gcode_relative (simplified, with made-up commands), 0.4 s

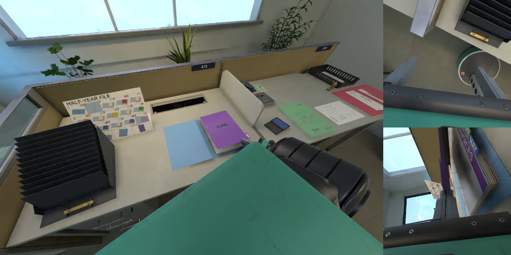R 304 -551 75, 94 32 -9, -8 -4 -100, 0. L 480 538 433, 0 0 -100, 0 -100 0, 110. Base. Head -34 50. Camera 116 -42 720, 53 -36 -77, -56 -83 0

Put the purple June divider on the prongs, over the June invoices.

T1 G91 G1 X-2.0 Y6.2 Z-5.9 A3.1 B4.0 C-1.4 S0.0
